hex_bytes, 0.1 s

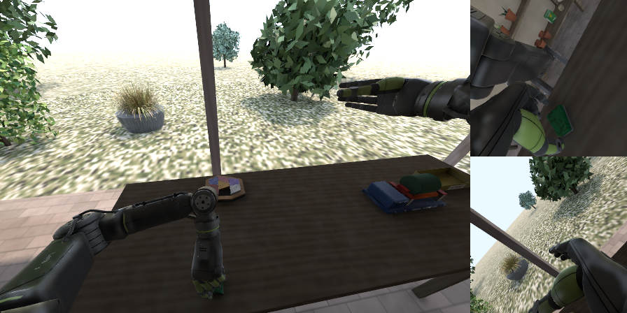R 259 87 397, -85 15 51, 52 8 85, 96, tips 15 -12 123, 21 106 124, 4 106 125, -13 107 122, -28 104 102. L -59 525 163, 28 96 -6, 19 1 98, 43, tips 15 -7 125, 15 -87 126, 6 -44 74, -10 -40 66, -21 -39 59. Base. Camera 566, 0 58 82, 100 0 0

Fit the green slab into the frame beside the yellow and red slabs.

8008008008008008000008008008008008008008008008008008008008008008008057FE84E8008008009127FF7D680080081B800800800800800800800800800800800800800
